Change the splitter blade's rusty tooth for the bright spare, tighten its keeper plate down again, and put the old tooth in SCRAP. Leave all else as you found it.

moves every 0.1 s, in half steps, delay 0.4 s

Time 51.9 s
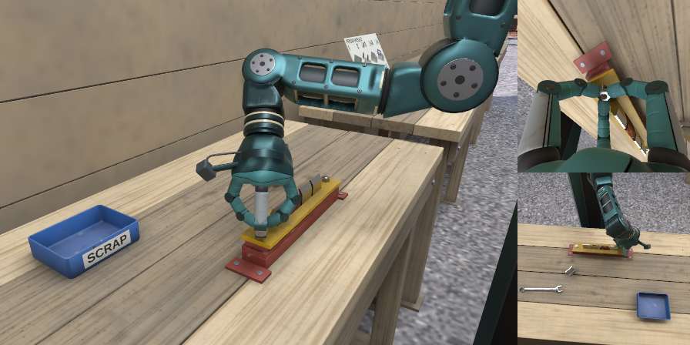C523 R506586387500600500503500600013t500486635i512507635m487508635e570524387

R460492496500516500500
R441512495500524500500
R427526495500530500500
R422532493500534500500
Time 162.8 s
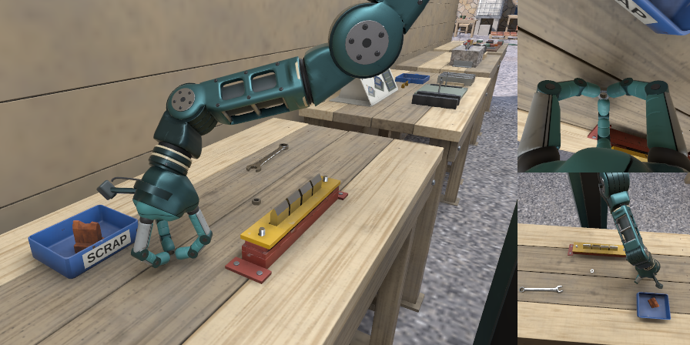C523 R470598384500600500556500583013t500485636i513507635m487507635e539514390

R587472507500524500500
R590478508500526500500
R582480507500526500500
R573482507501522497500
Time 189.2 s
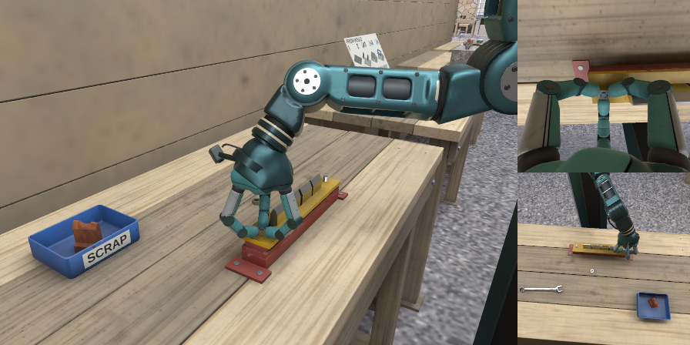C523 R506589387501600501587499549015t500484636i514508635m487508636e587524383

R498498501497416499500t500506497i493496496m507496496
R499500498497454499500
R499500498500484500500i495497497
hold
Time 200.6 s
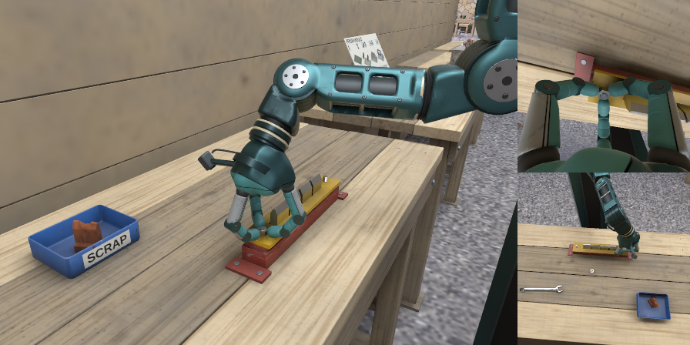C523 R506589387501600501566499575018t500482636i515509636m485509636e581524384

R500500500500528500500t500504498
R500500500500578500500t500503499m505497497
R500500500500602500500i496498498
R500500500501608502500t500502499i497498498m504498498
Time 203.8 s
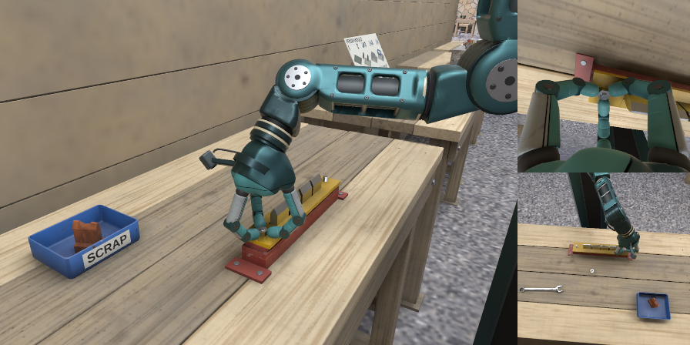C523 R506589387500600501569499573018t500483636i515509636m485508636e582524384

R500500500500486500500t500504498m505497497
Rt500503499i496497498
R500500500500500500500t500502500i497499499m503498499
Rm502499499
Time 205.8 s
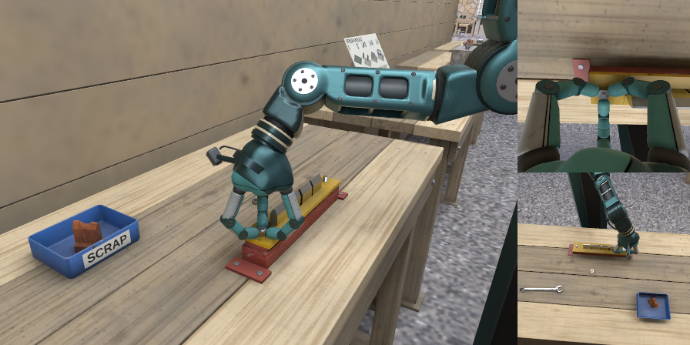C523 R507589387501600501583499556017t500483636i515508636m486508635e585524383

R500500500499456498500t500508495i489493492m511493492
R500498500500512500500i490494493m509495494
R500498500500566500500
R500498500500598500500
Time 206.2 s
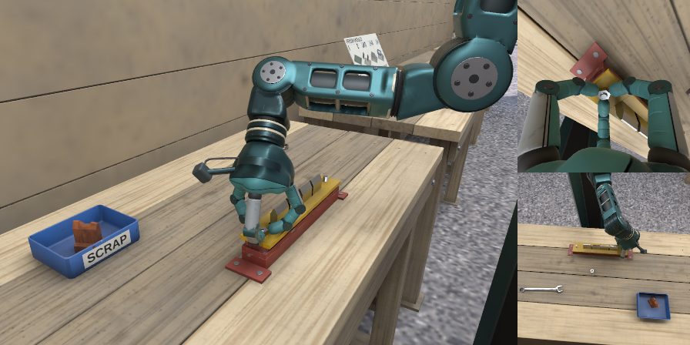C523 R506589387500600501519499598017t500484636i515508636m485509636e573524386

R500498500500606500500
R500498500501608502500i491495494m508495495
R500500500503608501500t500505497i492495494m507496495
R500498500501584502500t500502499i496498498m504498498
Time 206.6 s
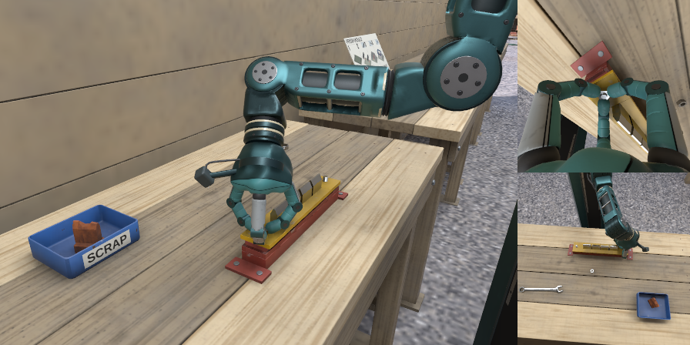C523 R506589387501600500521500598012t500486635i513507635m487507634e573524386

R500498500499544503500t500499500i499500500m501500500
R500500500500490500500i501500500m499500500
R500500500502438499500t500498499i502501499m498501499
R500500500500406500500t500498499i502501499m498501499
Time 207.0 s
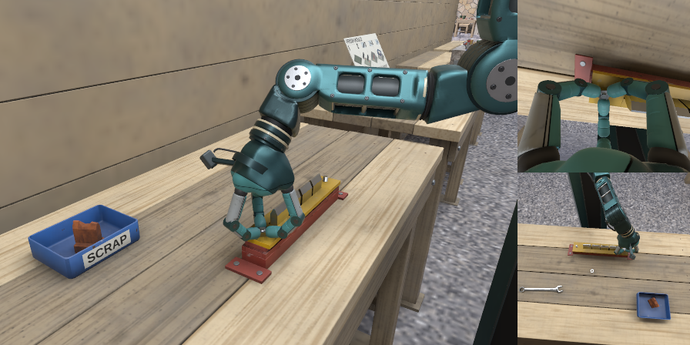C523 R506589387501600500584499554012t500486635i513507635m487507635e585524383

R500500500498396501500t500497500i503502500m497502500
R500500500498392501500t500501501i499500501m500500501
R498500501500392500500t500505499i494497497m505497498
R497500499499412498500t500509497i489494494m510494495
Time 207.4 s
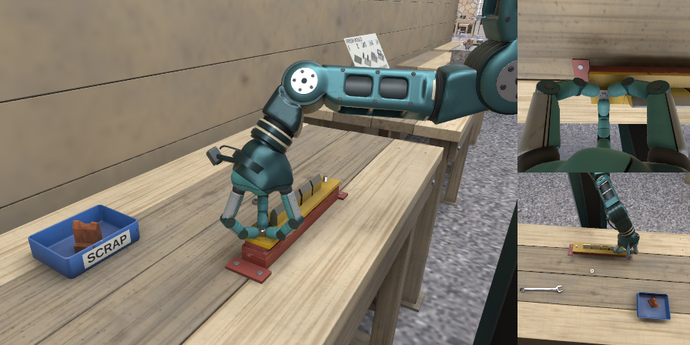C523 R506589387501600501583499555016t500484635i514508635m486508635e585524383

R499500498499452498500t500508495i489494492m510494493
R500500500499506498500t500505497i493496496m507496496
R500500500500560500500i492495495m508495494
R500500500502596499500i493496496m507496495
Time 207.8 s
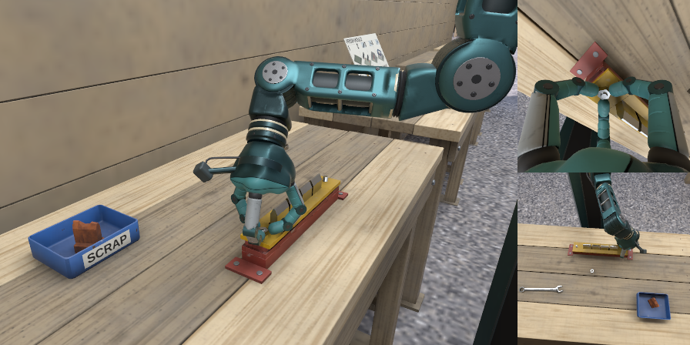C523 R506589387500600501520499598016t500484635i514508635m486508635e573524386

R502500499500608500500t500503498i494497497m506496496
R502500499500608500500t500504497i493496496m507496495
R502500499501608502500t500505497i492496495m508495495
R500500500501588502500t500503498i496498497m504498497
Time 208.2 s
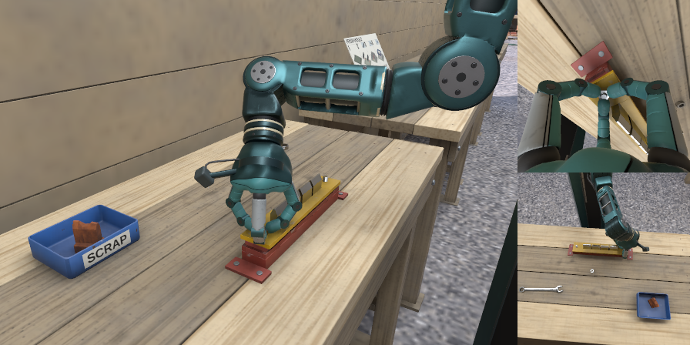C523 R506589387500600500519500598012t500486635i513507634m487507634e572524387

R499500498501550502500t500501500i499500500m500500501
R500500500501498502500t500499500i501500500m499501500
R502500499500442500500t500498500i501501500m498501500
R500502500500408500500t500497500i502501500m498501500
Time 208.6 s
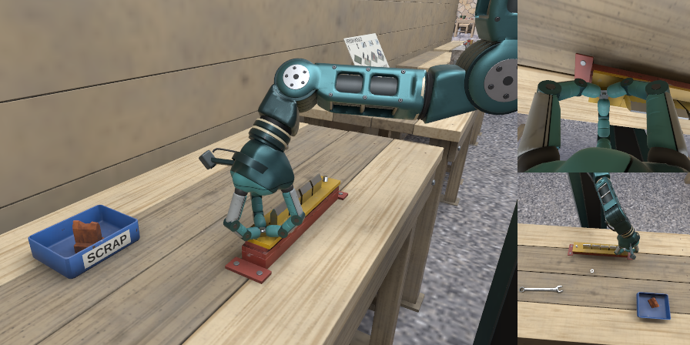C523 R506589387501600500583499556013t500486635i513507635m487507634e584524383

R498502501500396500500t500497500i503502500m497502500
R500500500500392500500t500500501i501500501m499501502
R500498500500392500500t500504499i496497498m504498499
R498498501499410498500t500508497i491495495m509495496
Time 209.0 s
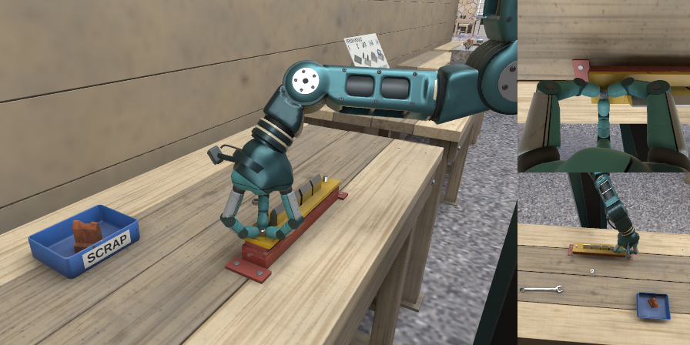C523 R507589387501600500584499554015t500484636i514508635m486508635e585524383

R498500501499448498500t500509494i488493492m511494492
R500500500499492498500t500507496i491495494m509495494
R500500500500532500500t500507496i490494494
R500500500500556500500m510494494
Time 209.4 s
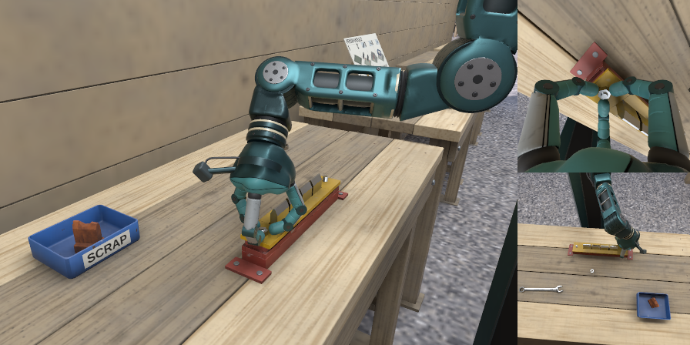C523 R507589387500600501522499597018t500483636i515509635m485509636e574524386

R500500500500566500500m510495494
R500502500500556500500t500504498i495497497m505497497
R500502500500530500500t500500499i499500499m501500499
Rt500499500i501500500m499500500
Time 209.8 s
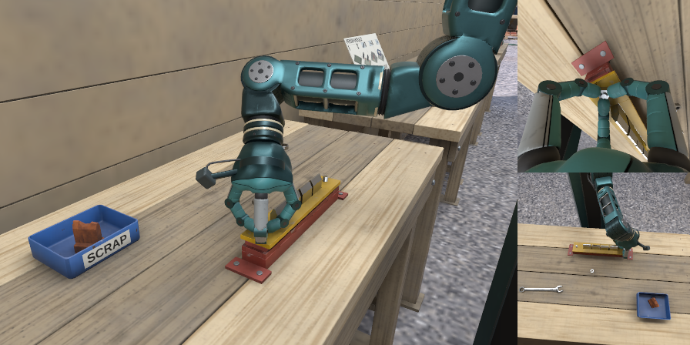C523 R506589387500600500510500600012t500486635i513507634m487507635e571524387

Rt500498500i501501500m498501500
Rt500498500i502501500m498501500
Rt500497500i503502500m497502500
Rt500494500i505503500m495503500
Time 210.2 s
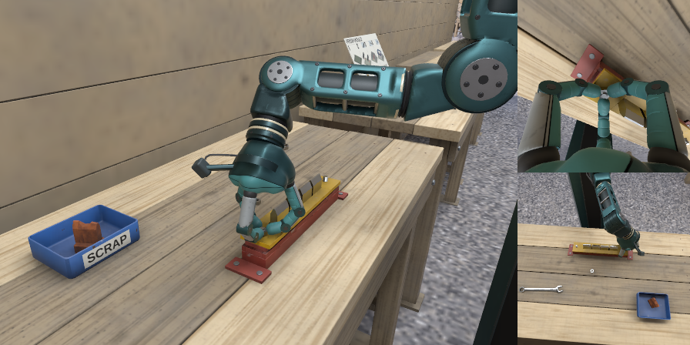C523 R506589387501600500545500589013t500486635i513507635m487507635e577524385

Rt500495501i504502501m496502501
hold
hold
Ri501501501
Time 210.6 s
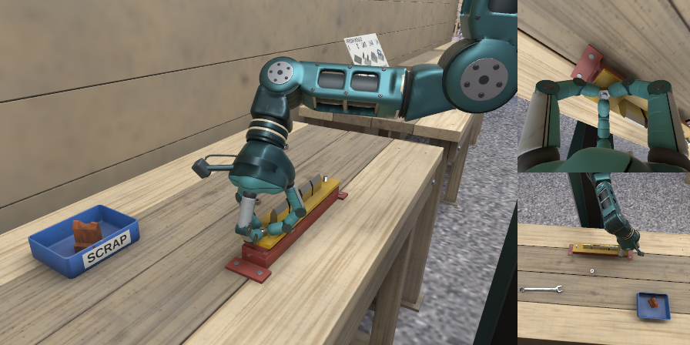C523 R506589387501600500545500589018t500483635i515509635m485509635e577524385

Rt500499500
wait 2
R500478500t500499500i501501500m498501500
R499458507500502500500
R498454535500512500500
R497462564500524500500
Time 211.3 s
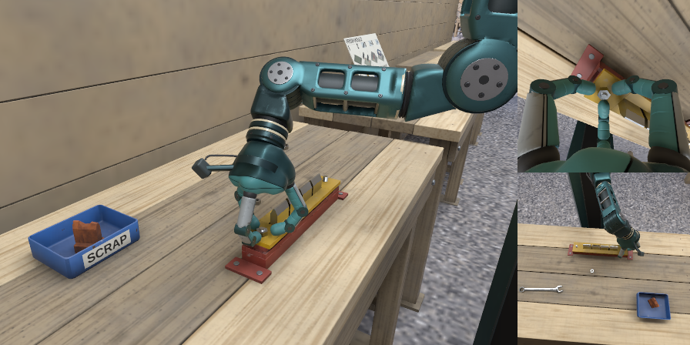C523 R506589387501600500545500589027t500478636i519511636m481511636e577524385

R495476586500532500500
R495490595500536500500
R494504593502538499500
R495514586502538499500
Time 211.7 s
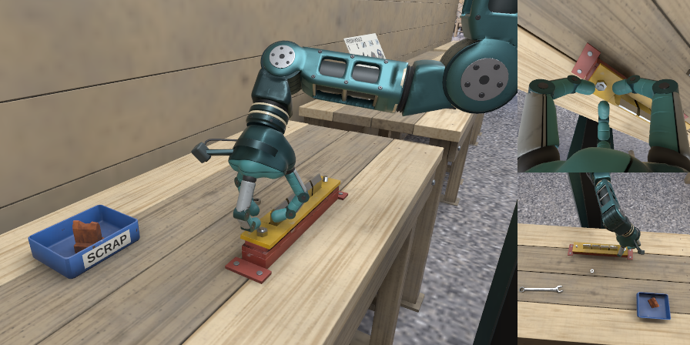C523 R506582390500600500548500588030t500477636i520512636m480512636e577524385

R496524579502536499500
R496530574502534499500
R497534569503528501500
R496536563503522501500
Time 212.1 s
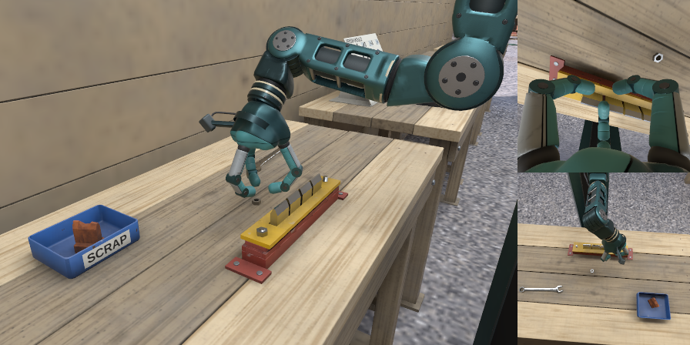C523 R505580409500600499569500573030t500477636i520512636m480512636e574524388

R497532551500518500500
R497526542500516500500
R499520532503512501500
R499516523503508501500
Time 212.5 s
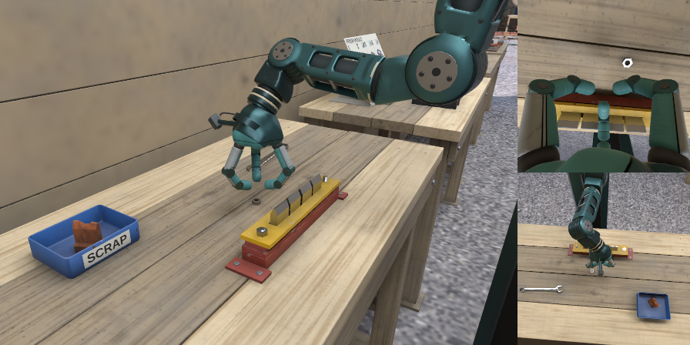C523 R504586425501600500584500554030t500477636i520512636m480512636e569523393

R500508513
hold
hold
hold
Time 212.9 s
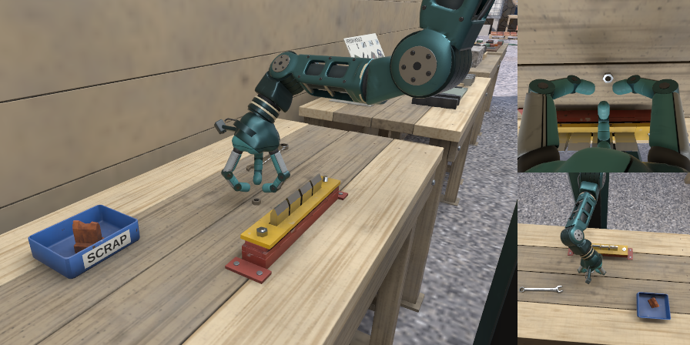C523 R504592435500600500590500543030t500477636i520512636m480512636e566522397

hold
R499510498500486500500
R499522498500474500500
R500530500500476500500
R500532500498484501500
